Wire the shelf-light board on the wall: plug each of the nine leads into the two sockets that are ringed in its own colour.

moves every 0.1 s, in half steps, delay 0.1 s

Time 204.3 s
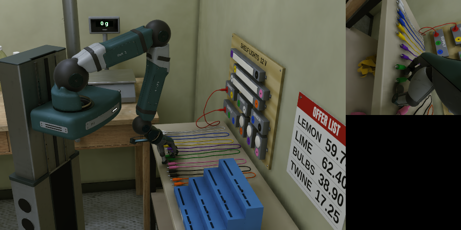C524 R503712609534591478554500584020t517523606i517571608m506544574e487576602

hold
Rt501505500i501495500
hold
Ri500495500
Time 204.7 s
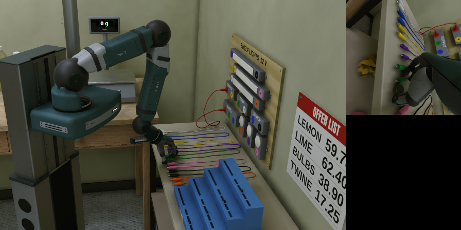C524 R503712609534591478554500584017t517525606i517569608m506544574e487576602

Rt500502500i500495500
Ri501495500
Rt500501500i501495500
Rt500503500i501495500
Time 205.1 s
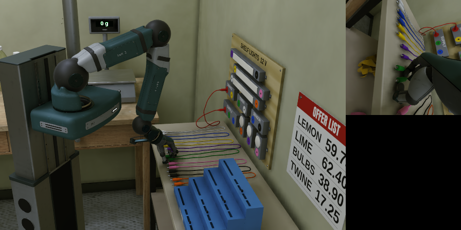C524 R503712609534591478554500584011t517528606i518563608m506544574e487576602

Rt500504500i500495500
Rt500504500i500495500
Rt500504500i500497500
Rt500502499i500497498m500500499
